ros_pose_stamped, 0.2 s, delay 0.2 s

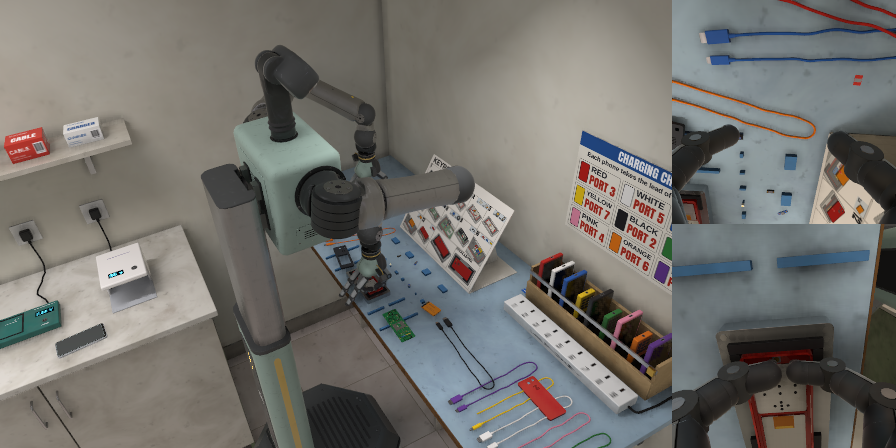R 259 -2 875, -1 0 -100, -100 0 1, 3, tips 0 -11 129, 23 103 129, 0 9 130, -23 102 129. L 438 338 992, 0 1 -100, 100 -1 0, 64, tips 0 41 140, 23 -101 130, 0 -40 141, -23 -103 129. Base. Camera -286 -1141 2066, 29 75 -59, 90 -43 -10
right_pose: {position: {x: 0.2589, y: -0.0023, z: 0.8747}, orientation: {x: 0.706, y: -0.709, z: -0.003, w: 0.004}}
right_gripper: {position: 0.0026}
right_thumb: {thumb_x: 0.0000, thumb_y: -0.0110, thumb_z: 0.1291}
right_index: {index_x: 0.0230, index_y: 0.1026, index_z: 0.1290}
right_middle: {middle_x: 0.0000, middle_y: 0.0093, middle_z: 0.1303}
right_ring: {ring_x: -0.0230, ring_y: 0.1023, ring_z: 0.1293}
left_pose: {position: {x: 0.4378, y: 0.3385, z: 0.9916}, orientation: {x: -0.709, y: -0.705, z: -0.003, w: 0.001}}
left_gripper: {position: 0.0638}
left_thumb: {thumb_x: 0.0000, thumb_y: 0.0413, thumb_z: 0.1398}
left_index: {index_x: 0.0230, index_y: -0.1013, index_z: 0.1304}
left_middle: {middle_x: 0.0000, middle_y: -0.0402, middle_z: 0.1414}
left_ring: {ring_x: -0.0230, ring_y: -0.1026, ring_z: 0.1290}
base: {forward: 0.0000, left: 0.0000, turn_left: 0.000}

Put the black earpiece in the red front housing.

right_pose: {position: {x: 0.2588, y: -0.0023, z: 0.8867}, orientation: {x: 0.706, y: -0.709, z: -0.002, w: 0.004}}
right_gripper: {position: 0.0032}
right_thumb: {thumb_x: 0.0000, thumb_y: -0.0114, thumb_z: 0.1295}
right_index: {index_x: 0.0230, index_y: 0.1029, index_z: 0.1287}
right_middle: {middle_x: 0.0000, middle_y: 0.0098, middle_z: 0.1308}
right_ring: {ring_x: -0.0230, ring_y: 0.1022, ring_z: 0.1293}
left_pose: {position: {x: 0.4380, y: 0.3384, z: 0.9920}, orientation: {x: -0.709, y: -0.705, z: -0.003, w: 0.001}}
left_gripper: {position: 0.0634}
left_thumb: {thumb_x: 0.0000, thumb_y: 0.0410, thumb_z: 0.1397}
left_index: {index_x: 0.0230, index_y: -0.1024, index_z: 0.1295}
left_middle: {middle_x: 0.0000, middle_y: -0.0408, middle_z: 0.1414}
left_ring: {ring_x: -0.0230, ring_y: -0.1026, ring_z: 0.1289}
base: {forward: 0.0000, left: -0.0001, turn_left: 0.000}
